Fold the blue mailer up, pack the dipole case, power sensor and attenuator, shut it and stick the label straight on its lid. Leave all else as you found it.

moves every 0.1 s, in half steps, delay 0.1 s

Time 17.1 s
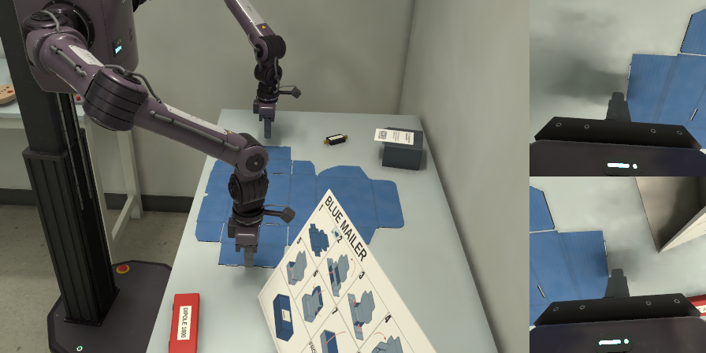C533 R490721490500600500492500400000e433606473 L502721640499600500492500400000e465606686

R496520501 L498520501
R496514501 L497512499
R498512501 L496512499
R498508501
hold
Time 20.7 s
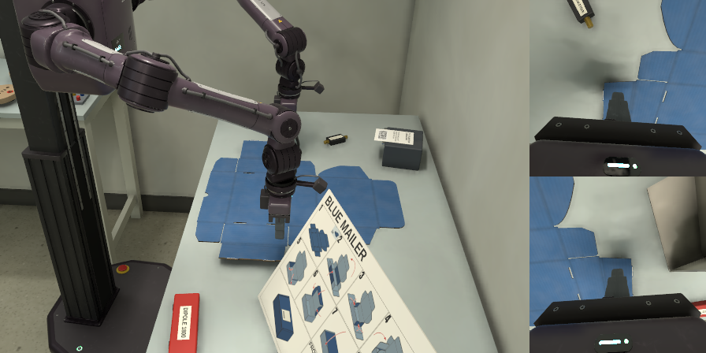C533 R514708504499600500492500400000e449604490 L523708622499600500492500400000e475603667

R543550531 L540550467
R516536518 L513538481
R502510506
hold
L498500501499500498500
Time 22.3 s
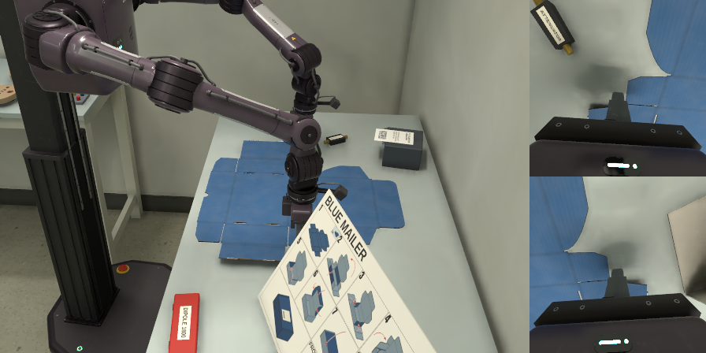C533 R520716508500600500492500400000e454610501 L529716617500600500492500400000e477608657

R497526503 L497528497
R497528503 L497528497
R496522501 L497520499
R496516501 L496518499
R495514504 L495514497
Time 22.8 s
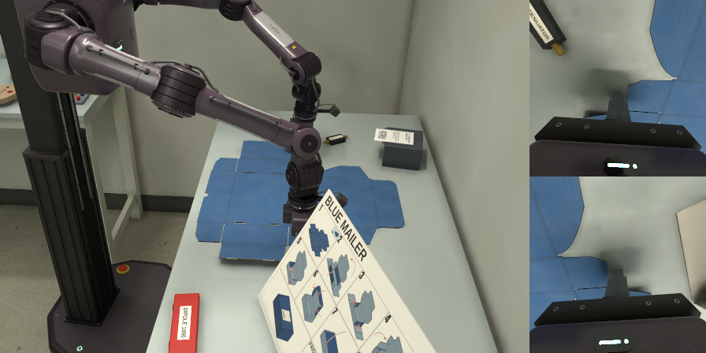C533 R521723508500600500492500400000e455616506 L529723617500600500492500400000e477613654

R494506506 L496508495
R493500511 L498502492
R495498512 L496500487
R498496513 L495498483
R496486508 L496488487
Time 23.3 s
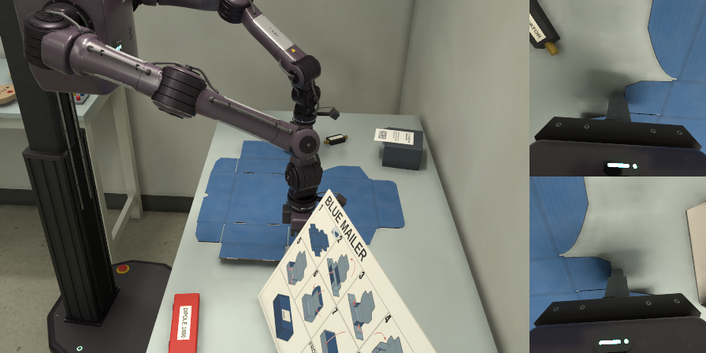C533 R521724511500600500492500400000e455616508 L529724615500600500492500400000e477614651

R495474506 L495476491
R497468509 L495468491
R495468512 L496466489
R495468516 L498468486
R497470518 L497470482e505482488
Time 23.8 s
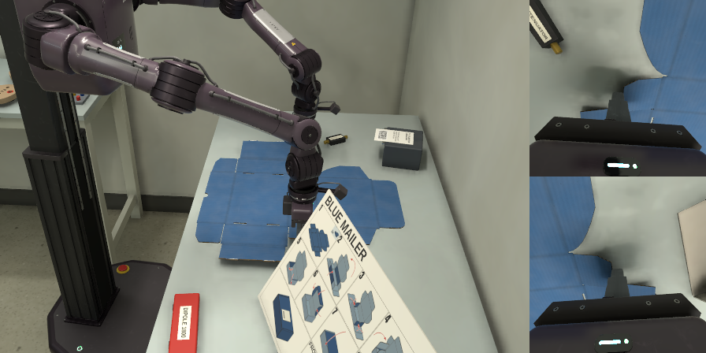C533 R521716512500600499492499400000e455611504 L529717613500600501492501400000e478610653

R498474520 L496470480
R497474524 L495472478
R498478526 L495476476
R498482520 L497482482
R495494485 L499494517
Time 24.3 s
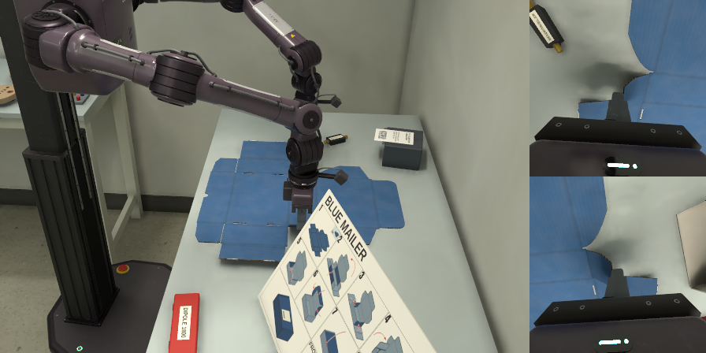C533 R521710516500600499492499400000e455607503 L529710609500600501492501400000e478605652

R492512448 L502510552
R493546456 L501544544
R494570487 L498572515
R496552501 L496554501
R496516501
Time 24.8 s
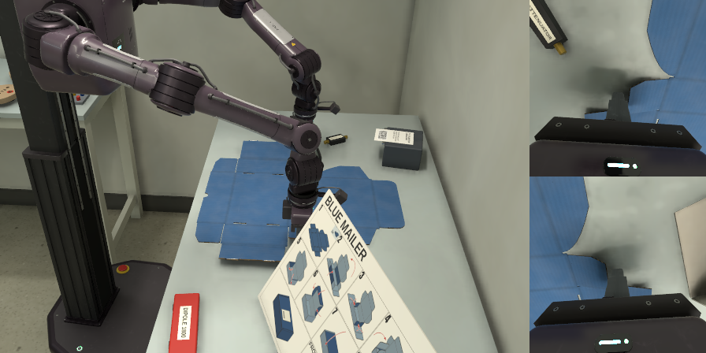C533 R521722509499600500492500400000e455615506 L529722616500600500492500400000e477612653

hold
hold
hold
hold
R497496511 L496496487
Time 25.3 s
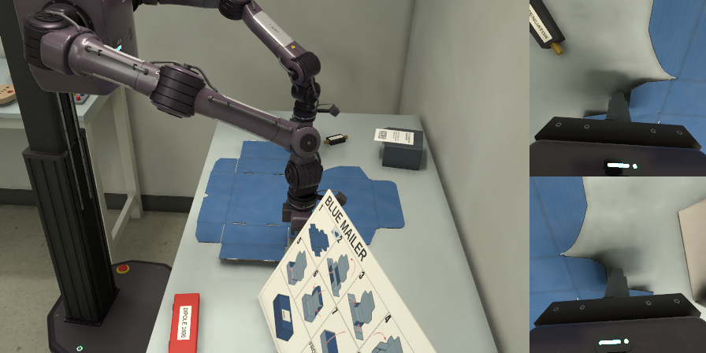C533 R521722509500600500492500400000e454615505 L529722616500600500492500400000e477612654

R497488524 L494490473
R497470532 L493472464
R497456539 L494454460
R498458555 L492456442
R500470567 L491470432
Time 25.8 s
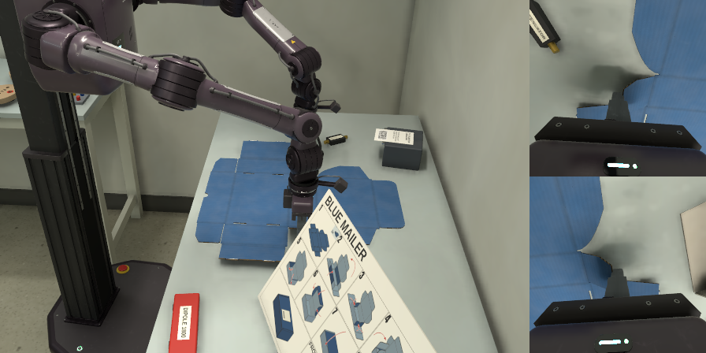C533 R522713517500600499492499400000e455609505 L528713608500600501492501400000e478608650

R500488575e512492538 L490488421496500501500
R502498568 L493500429
R503502564 L494502435
R498514561 L492516442
R498530553 L490536447
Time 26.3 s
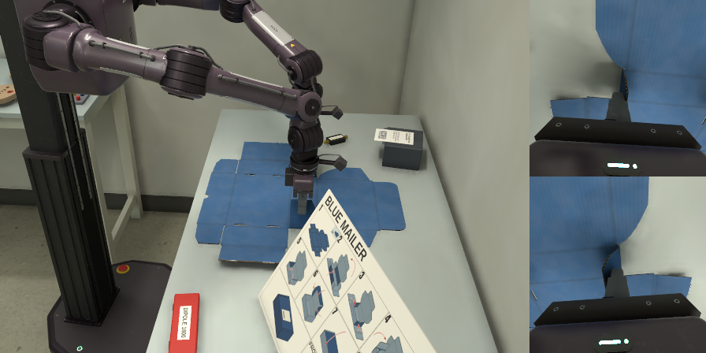C533 R523713535500600500492500400000e458610515 L527713589500600500492500400000e478610635

R498542540 L492546461
R497542524 L495542476
R497532511 L496532493
R497520503 L496520501
R496508499 L497506503
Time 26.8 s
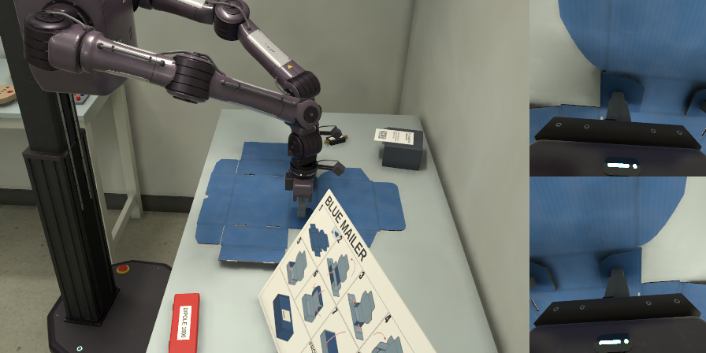C533 R523721541500600500492500400000e458617526 L527722583500600499493500400000e475617625

R493476492 L497474511
R493438477 L498436526
R494418454 L502418546
R487424439 L497424564
R486436427 L499436576e507454569
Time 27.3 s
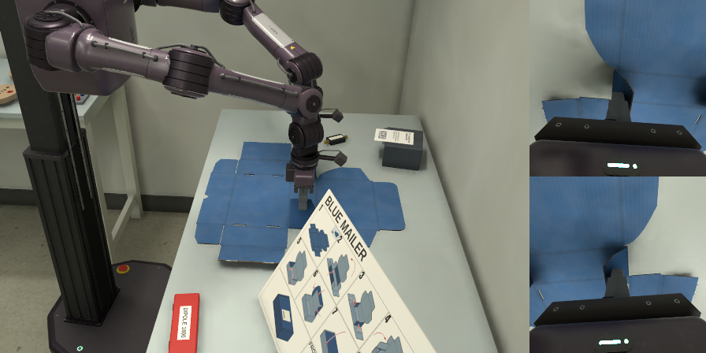C533 R523707532500600500492500400000e458606510 L527708592500600500492500400000e479607641

R481448426 L494448575
R445476446 L455476562
R404504467 L410504547
R383514476 L387514541
R380514477 L385514540
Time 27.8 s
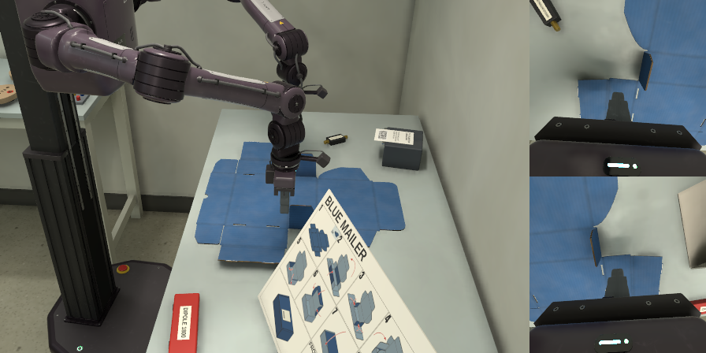C533 R505703519500600500492500400000e446600486 L512703608500600500492500400000e476601666

R378516477e430514423 L385516542e475504562
R380518477 L387518541
R387522479 L390522538
R394528483 L396530535
R408542487 L412542527
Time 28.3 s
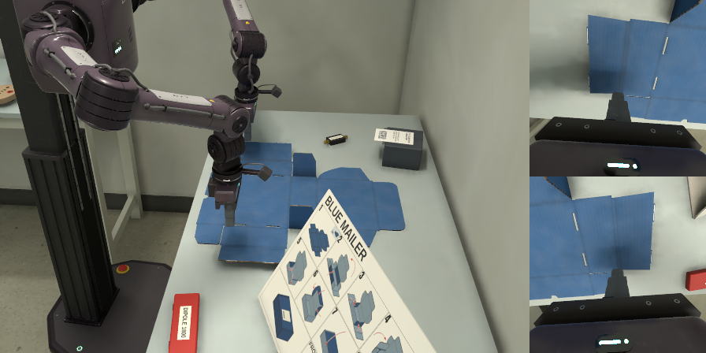C533 R472709513500600500492500400000e426604467 L481709619500600500493500400000e467604683

R431548492 L432548517
R460534498 L461534508
R485512500 L487512504
hold
hold
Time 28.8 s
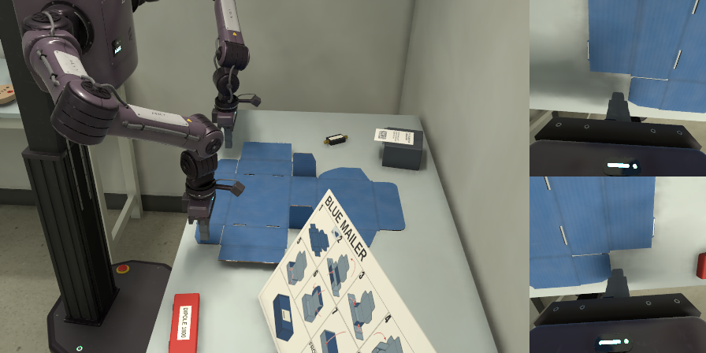C533 R463716512500600500492500400000e421607465 L472716621500600500493500400000e465608685

R498498501
hold
R500498500
R503500501
hold
hold
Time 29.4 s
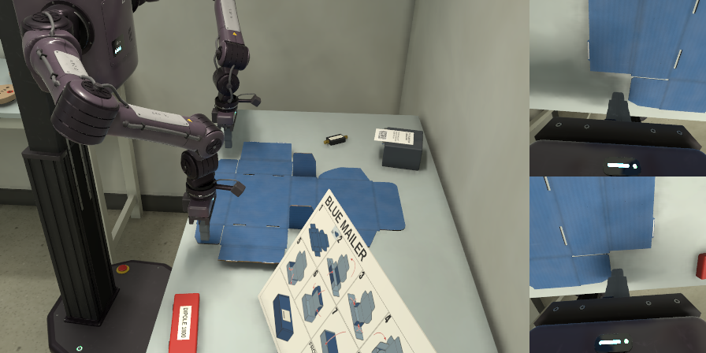C533 R463716512500600500492500400000e421607465 L472716621500600500492500400000e465608685

hold
R497514497 L500514492
R496528495 L502528487500502500500e514514472
R497528497 L501528489e512510479
R499522498 L499522496
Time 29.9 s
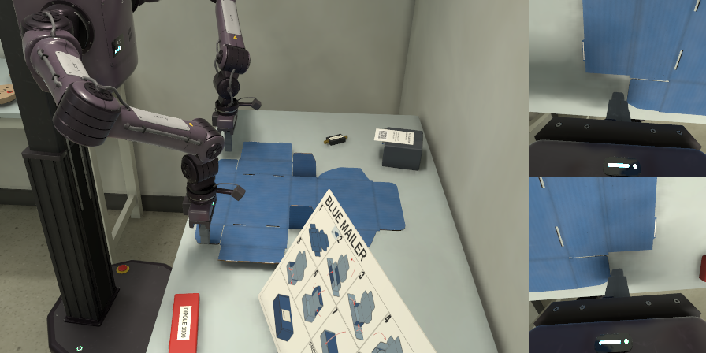C533 R463720511500600500492500400000e422608466 L472720620500600500492500400000e467610682

R499518503 L498518501
R497514505 L498516501
R498508507 L496510495
R499502511 L497502490
R500500515 L497502484
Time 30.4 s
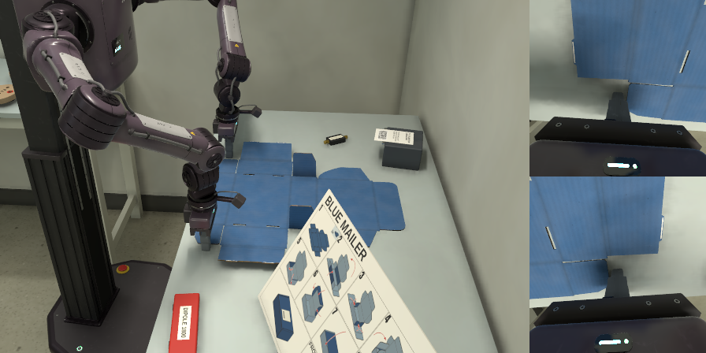C533 R463724511500600500492500400000e424610467 L472724619500600500492500400000e468612680

R501498516 L497498482
R499488511 L498488488
R498474507 L500476492
R499468511 L497468490
R500468513 L495468489
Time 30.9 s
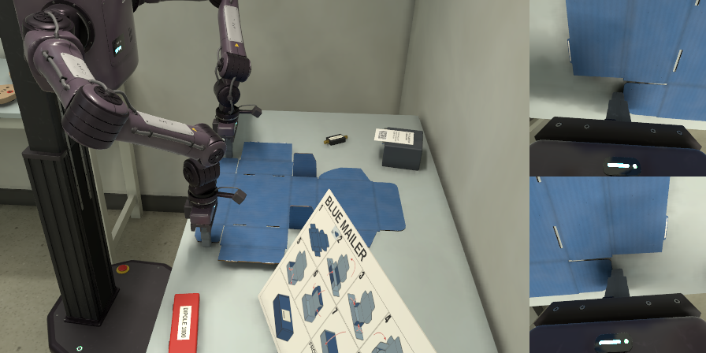C533 R463721513500600499492499400000e424609467 L472721617500600501492501400000e469611679

R500468515e504486501 L498470486
R500472519e506484500 L499472484
R500474521 L498472480
R501474523 L497474478
R502476527 L497476476
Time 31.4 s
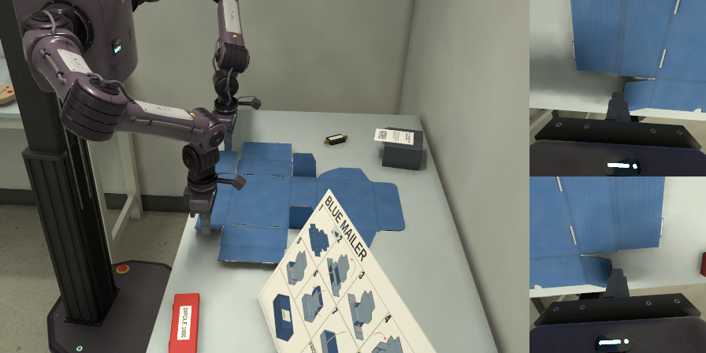C533 R463713516500600499492499400000e425605467 L471713614500600501492501400000e470608678

R500480521 L498480480
R497494484 L501494516
R495512449 L503512551
R495546458 L501546544e482514524
R496572487 L498572515e501530489
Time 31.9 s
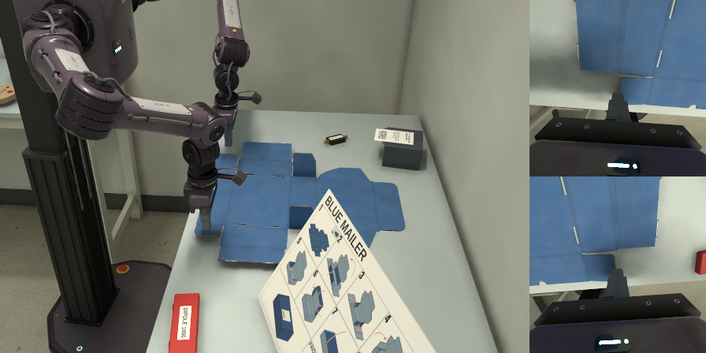C533 R464713512500600500492500400000e421606465 L472713618500600500492500400000e467608682

R498552501 L499552503
R500516500 L500516500
L498500501
hold
hold
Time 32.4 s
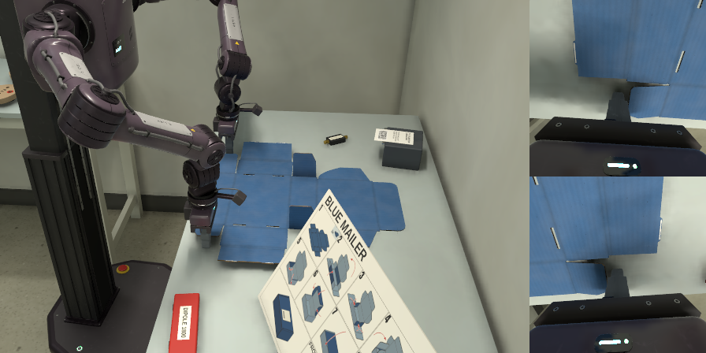C533 R463722512500600500492500400000e423609466 L472722619500600500492500400000e467611681

hold
R500496513 L498496488
R500490527 L498490473
R500472534 L496472466
R502456539 L494456460
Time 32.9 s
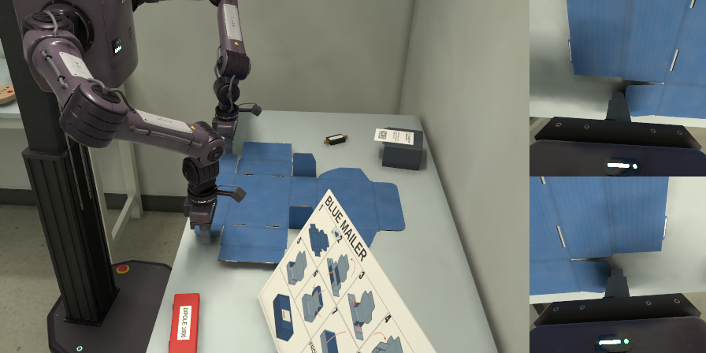C533 R463720514500600499492499400000e424608467 L472720616500600501492501400000e469611678

R503458556 L493456444
R504470568e539494525 L492470433
R505488576e549500535 L491488423
R507500569 L495498430
R506502565 L495502437
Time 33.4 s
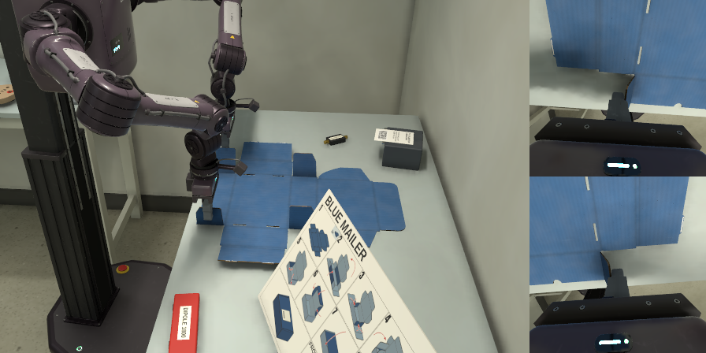C533 R464711529500600500492500400000e434607474 L470712600500600500491500400000e475610665

R501516563 L492516442
R500532552 L493532450
R500542542 L494542460e503524451
R500540525 L495542478
R499534511 L497534490
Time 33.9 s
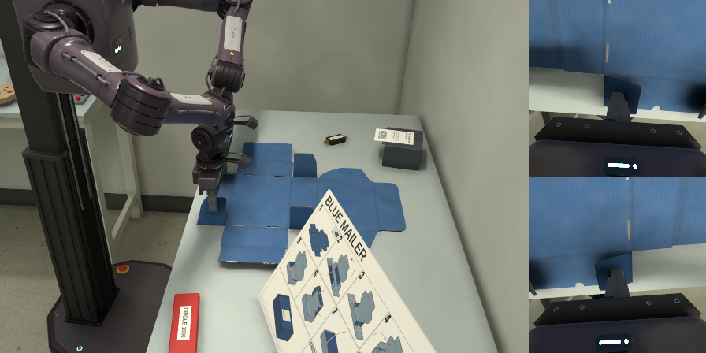C533 R466719544500600500492500400000e442614484 L469719587500600500492500400000e477616651

R499522503 L497522499
R498508501 L499508503
R498474492 L499476511
R495438478 L501438523
R495422458 L503420543
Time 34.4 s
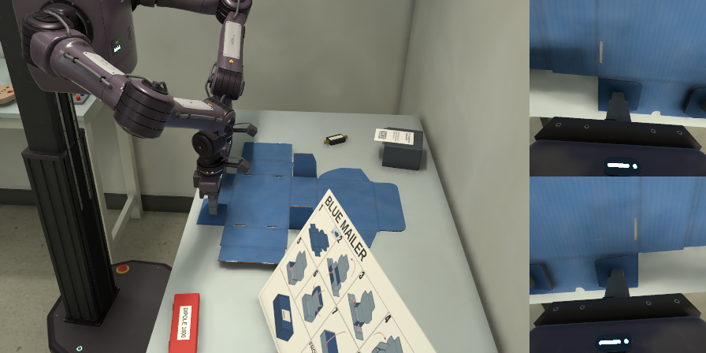C533 R466718543500600500492500400000e441612481 L470718587500600500492500400000e477614654

R490428440 L499428563
R490436428 L500438575
R491444430 L503448570501500497518
R487452458e461470470 L498468528500500487500e494474527
R479458488e481476485 L491488484499500477536
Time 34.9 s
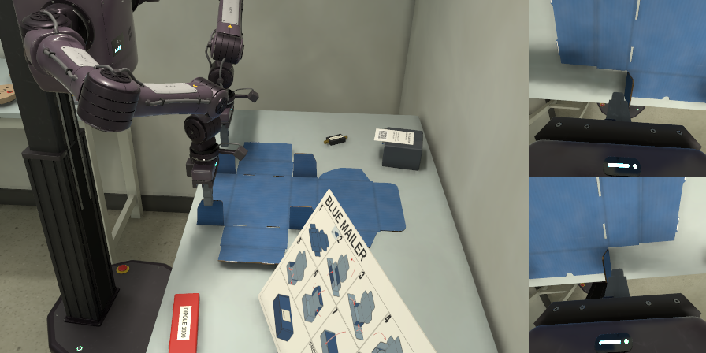C533 R464700526500600500492500400000e427601468 L470701604502600500492500400000e473603671

R477460499e489482493 L487498464498500473500
R479464500 L487498464499500475500e520498443
R486478502 L491498478499500484500e514494456
R492492502 Le506496486
hold
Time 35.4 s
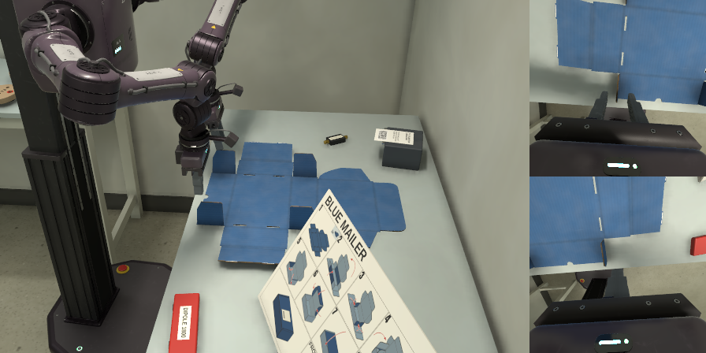C533 R459691525500600500492500400000e424598466 L468700596522598498492500400036e477603661

hold
hold
hold
hold
R497496505500526500510e508482504 L500522500498500488500
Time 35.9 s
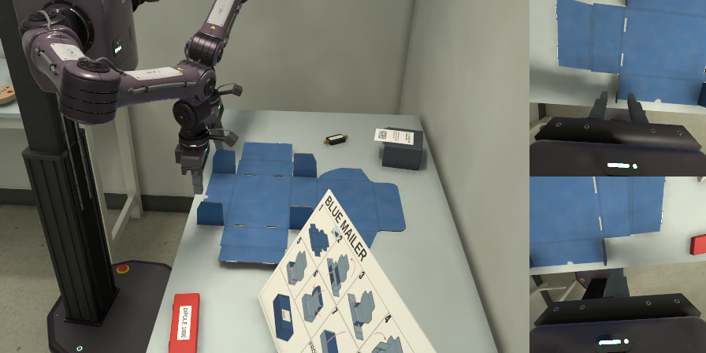C533 R459691525500600500492500400000e424598466 L468700596522598498492500400036e477603661

R496496508500552500513 L504544499499500475500
R497496509500560500500 L506550500498500473500
R496496508500560500520 L506550500497500471500
R496494508500560500500 L506550498497500471500
R496494508500556500500e508490506 L504546499498500473464
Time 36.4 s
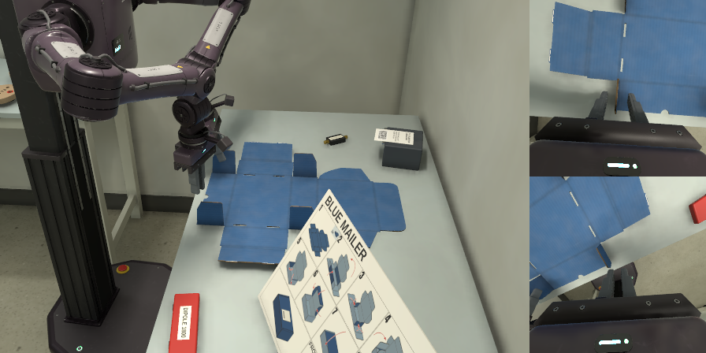C533 R459690527500600500446500416020e425597467 L470712596542590497492500400036e477614652

R497496505500534500500 L501526502499500484500
R497498503500512500500 L499506503
R497500503
hold
hold
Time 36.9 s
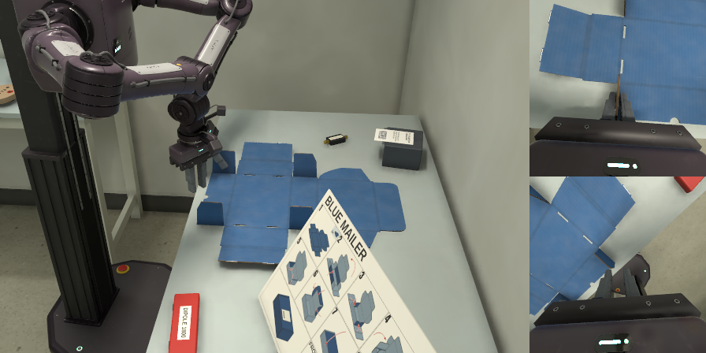C533 R458690528500600500429500429020e426596467 L471717596551586496492500400003e477618649

R499500504 L498498501499500503500
R502504518507510496500 L503494501500500515500
R504508534512522492504 L505492503503500529500
R504510541514524491500 L506490500502500535500
R505510542516524491505 L508490500501500537500
